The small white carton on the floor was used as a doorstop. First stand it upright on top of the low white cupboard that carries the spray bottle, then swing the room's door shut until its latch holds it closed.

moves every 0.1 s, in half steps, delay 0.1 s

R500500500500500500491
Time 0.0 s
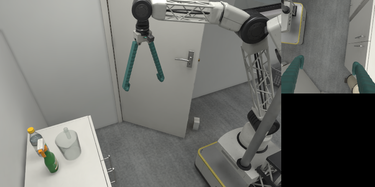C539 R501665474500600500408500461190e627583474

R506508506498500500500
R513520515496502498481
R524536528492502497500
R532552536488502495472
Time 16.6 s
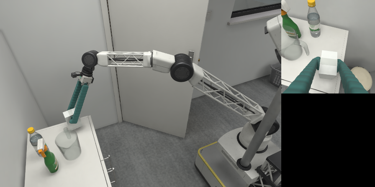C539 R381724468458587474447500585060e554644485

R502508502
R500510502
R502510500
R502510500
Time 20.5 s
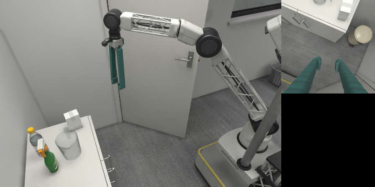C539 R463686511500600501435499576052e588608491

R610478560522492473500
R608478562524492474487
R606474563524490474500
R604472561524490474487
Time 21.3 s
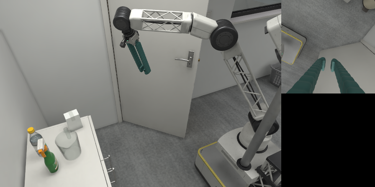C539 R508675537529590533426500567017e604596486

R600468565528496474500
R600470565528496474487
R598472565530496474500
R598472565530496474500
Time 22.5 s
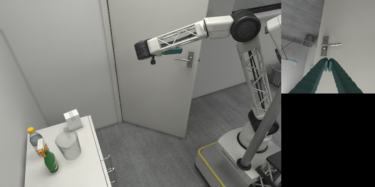C539 R569661580562530572424500565000e623585485

R560496562517504485500
R546498555511504489500
R531500546506502494500
R521500538
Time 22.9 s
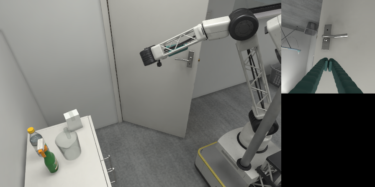C539 R579660592566518573426500567000e623586490

R511500521
R505500508
R500500502500498498500
hold
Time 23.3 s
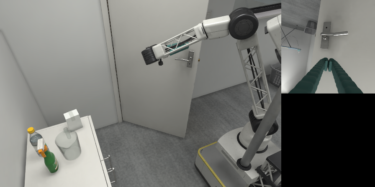C539 R581660595566518573426500567000e624585491

R500502500500500500500
R504500506
R505502516
R510502527
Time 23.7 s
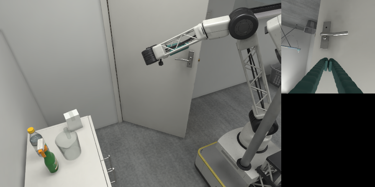C539 R581660596566518573426500567000e624586492

R514502535
R515500537500498500500
R515500539500496500500
R517498541500492500500
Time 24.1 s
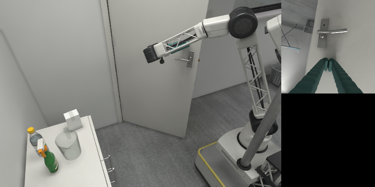C539 R584661603565517574425500566000e626585495

R521498550500490500500
R522500554500488500500
R520502562500486502500
R523500568500486502500
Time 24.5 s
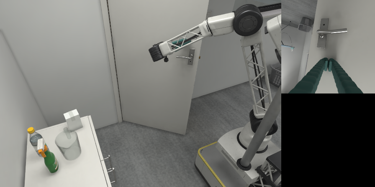C539 R588661615559517579420500560000e633582496

R525498576500484500500
R523500578498482500500
R521498578498482502500
R517500577500482502500
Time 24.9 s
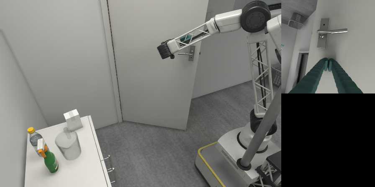C539 R593661632550517585414500550000e643579498

R515500579500482500500
R515500579500482500500
R512500581498482502500
R510500581498482502500
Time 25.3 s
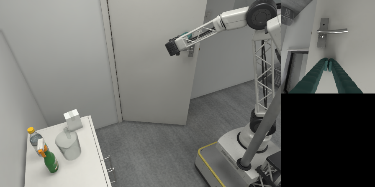C539 R596661649539517590408500540000e651576500

R508498581500482500500
R504500580500482500500
R504500580500482502500
R502500580500482502500
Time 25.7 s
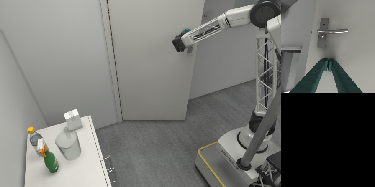C539 R597661666528517594404500529000e657575503

R500498580500482500500
R496498582500482500500
R494498582500482500500
R492500582500482500500
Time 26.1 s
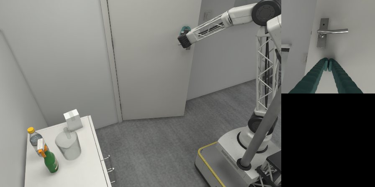C539 R597661683517518597401500517000e661575508

R490500580500482500500
R488500579502482502500
R486498581502482502500
R485500579500482500500
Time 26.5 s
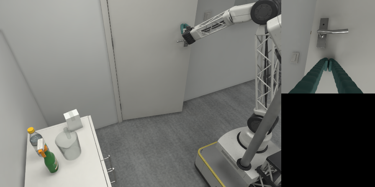C539 R594661700505517598400500505000e663576514

R485498573500482500500
R485498565500484500500
R486498557502486500500
R485500549502488500500
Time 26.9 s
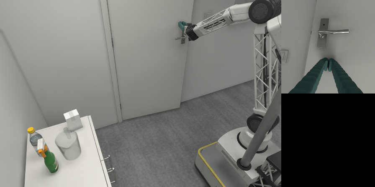C539 R591661714494518598400500494000e664578521

R487500543502490500500
R490498535500492500500
R490498527500494502500
R492498522502494502500
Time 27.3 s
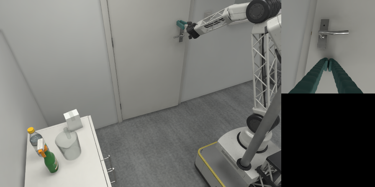C539 R589661722489518598401500488000e664579526

R495500520
R497498514
R495498508500498500500
R498500506
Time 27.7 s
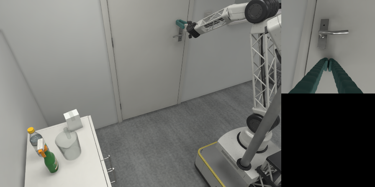C539 R588661725486517598401500486000e664580528

R498500506500498500500
R498500506
R498498506500498500500
R498500506
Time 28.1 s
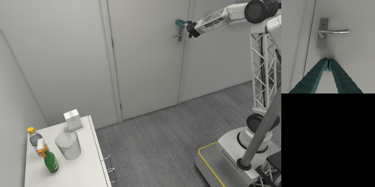C539 R587661727485518597401500485000e664580529

R499500508500498500500
R497500508
R497498508500498500500
R497498510
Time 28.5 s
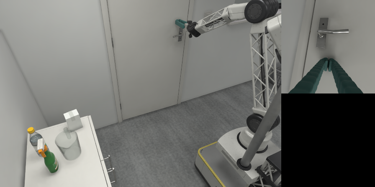C539 R587661727484517597401500483000e664580530

R497498512
R495498514500500500500
R495498514
R495498514500498500500
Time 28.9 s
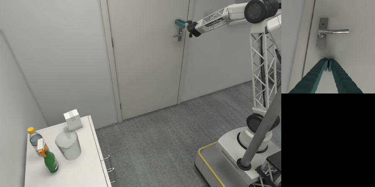C539 R586661728483517597402500483000e664581530

R495498516
R495498516
R495498518
R495498518500500500500
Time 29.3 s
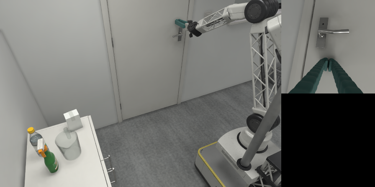C539 R586661730482517597402500481000e664581531

hold
R500500502
hold
hold
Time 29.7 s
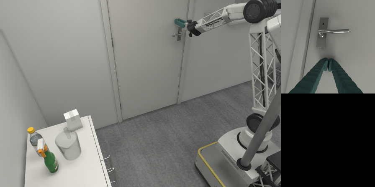C539 R585661731481517597402500481000e664581532

R500500500
R500498496500500500538
R503496480
R509492459500500500540
R512486439500500500540
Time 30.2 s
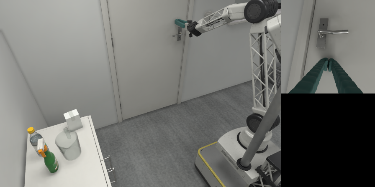C539 R586660727481517597402500481001e665580529

R513484425500500500540
R516486417498500500540
R518484411498502500540
R518482409498500500540
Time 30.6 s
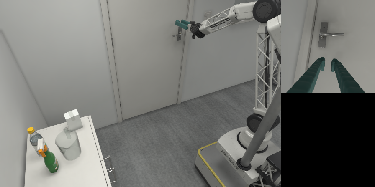C539 R589657710482517597402500481034e671575515

R516484411498500500540
R518484417498500500540
R513488423498500498540
R514490437498500498540
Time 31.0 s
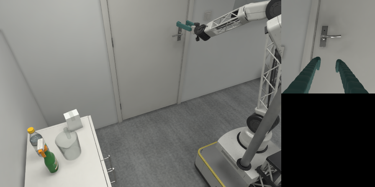C539 R593653691481517597402500481070e679571501

R509492453498500500540
R506494466498502500540
R506494476500502500540
R503498488500500500540
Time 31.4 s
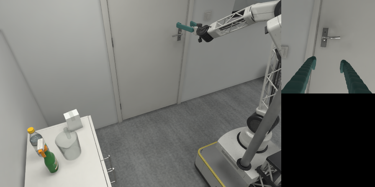C539 R594652683482517597402500482106e683570494

R500500498498500500540
R500500500498500500540
R500500500500500500540
R500500500500500500540
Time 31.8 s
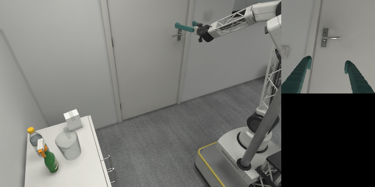C539 R595652683482517597402500482142e684570493

R500502500500500500540
R500500500500500500539
hold
hold
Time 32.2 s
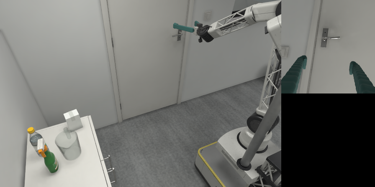C539 R594652683482518597402500482178e683570494

hold
hold
hold
hold
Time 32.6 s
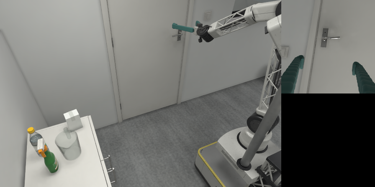C539 R594652683482518597402500482190e683570494

hold
hold
hold
hold
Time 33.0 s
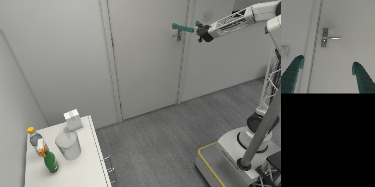C539 R594652683482518597402500482190e683570494

hold
hold
hold
hold
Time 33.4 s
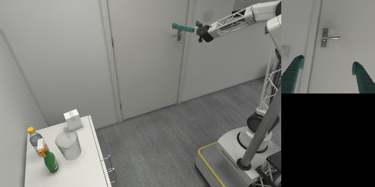C539 R594652683482518597402500482190e683570494

done
